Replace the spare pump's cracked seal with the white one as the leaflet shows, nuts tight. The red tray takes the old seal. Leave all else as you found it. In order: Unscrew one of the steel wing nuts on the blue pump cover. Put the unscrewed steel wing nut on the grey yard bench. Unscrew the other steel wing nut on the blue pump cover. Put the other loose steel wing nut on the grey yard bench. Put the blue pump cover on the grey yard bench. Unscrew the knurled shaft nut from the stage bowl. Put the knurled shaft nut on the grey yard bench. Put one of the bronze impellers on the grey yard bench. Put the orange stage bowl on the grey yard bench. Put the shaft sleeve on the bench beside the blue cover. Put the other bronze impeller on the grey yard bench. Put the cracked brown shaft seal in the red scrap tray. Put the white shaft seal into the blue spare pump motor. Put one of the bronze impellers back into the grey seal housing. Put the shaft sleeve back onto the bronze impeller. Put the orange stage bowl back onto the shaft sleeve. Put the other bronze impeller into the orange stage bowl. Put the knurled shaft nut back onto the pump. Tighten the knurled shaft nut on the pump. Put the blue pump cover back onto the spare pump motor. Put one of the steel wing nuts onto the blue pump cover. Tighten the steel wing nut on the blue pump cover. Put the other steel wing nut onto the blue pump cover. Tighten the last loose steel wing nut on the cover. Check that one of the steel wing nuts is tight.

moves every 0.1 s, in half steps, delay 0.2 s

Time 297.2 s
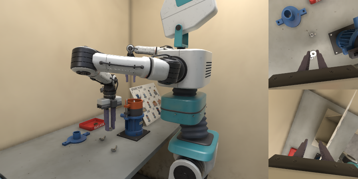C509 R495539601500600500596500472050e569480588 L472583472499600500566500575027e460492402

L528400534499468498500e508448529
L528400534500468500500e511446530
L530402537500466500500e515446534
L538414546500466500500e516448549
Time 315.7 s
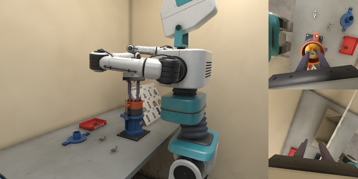C509 R495539601500600500596500472050e569480588 L502558510500600500400500509036e463497446

L500500500500394500500
L500500500500392500500
L500500500500392500500
L500500500500394500500
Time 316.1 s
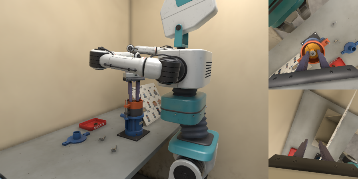C509 R495539601500600500596500472050e569480588 L502558510500600500424500435036e463494446

L501500502502394499500e502482496
L500500500500394500500
L500498500500394500500
L500500500500394500500
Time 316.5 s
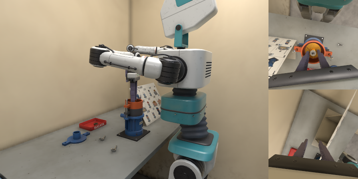C509 R495539601500600500596500472050e569480588 L502558510500600500504500400036e464491445

L500500500500394500500
L500500500501394502500
L500500500501394502500
L500500500500394500500e503478495
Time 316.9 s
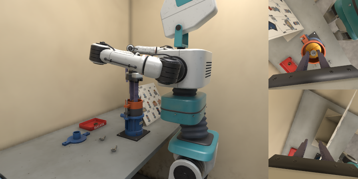C509 R495539601500600500596500472050e569480588 L502558510499600500575500434036e464488445

L500500500502394499500
L500500500500394500500
L500498500500394500500
L500500500500394500500
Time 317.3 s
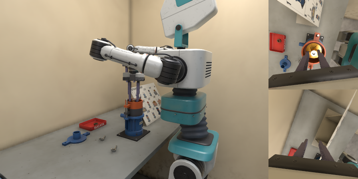C509 R495539601500600500596500472050e569480588 L502558510500600500600500498036e465484445

L500500500500394500500
L500500500500394500500e509474498
L500500500500394500500
L502500499500394500500
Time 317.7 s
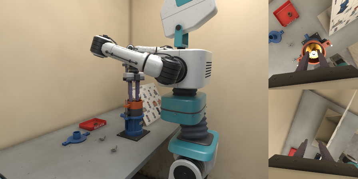C509 R495539601500600500596500472050e569480588 L502558510500600500571500571036e467480444

L500500500500394500500
L500500500500394500500
L500500500500394500500
L500500500500394500500
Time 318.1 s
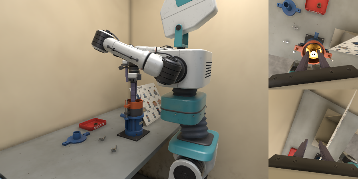C509 R495539601500600500596500472050e569480588 L502558510500600500498500600036e469475444

L500500500500400500463
L501498502500432500500
L500500500500466500500
hold
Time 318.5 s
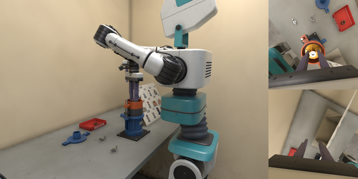C509 R495539601500600500596500472050e569480588 L502558510500600500435500576033e471470444

hold
hold
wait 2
L497500503500544500500
L497500503500590500500e490518500
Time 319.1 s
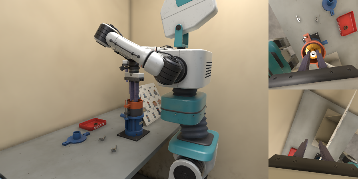C509 R495539601500600500596500472050e569480588 L502558509500600500431500572026e472470444

L497500503500606500500
L498500501500606500500
L498500501500608500500
L498500501500606500500
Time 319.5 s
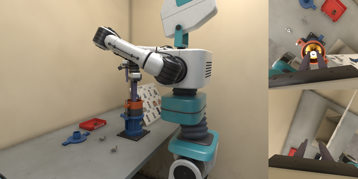C509 R495539601500600500596500472050e569480588 L502558510500600500506500600026e469474444

L497500500500606500500
L499500498500606500500
L499500498500606500500
L497500497500606500500e493516498
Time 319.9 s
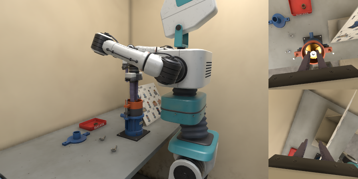C509 R495539601500600500596500472050e569480588 L502558510500600500576500565026e467480445

L497500497500606500500
L496500498500604500500
L496500498500604500500
L495500497500606500500
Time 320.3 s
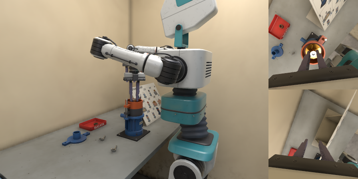C509 R495539601500600500596500472050e569480588 L503558510500600500600500491026e466484445

L495500497500606500500
L495500497500606500500
L493500498500604500500e497512500
L493500498498604501500
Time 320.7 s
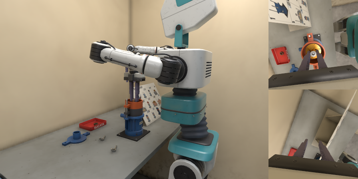C509 R495539601500600500596500472050e569480588 L503558510500600500570500428026e464489445

L492500499500606503500
L492500499500606503500
L492500499500604503500
L492500499501604502500
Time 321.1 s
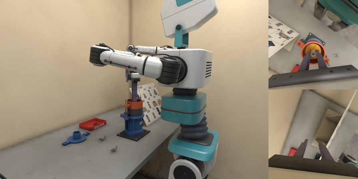C509 R495539601500600500596500472050e569480588 L503558510501600500487500401026e464492445

L491500502501606502500
L491500502501606502500e499504498
L491500502501604502500
L493500504501598502500
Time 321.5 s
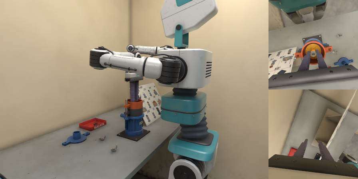C509 R495539600500600500596500472050e569480588 L503558509501600499426500432026e463495446

L493500504501562502500
hold
hold
L494500502501502502500
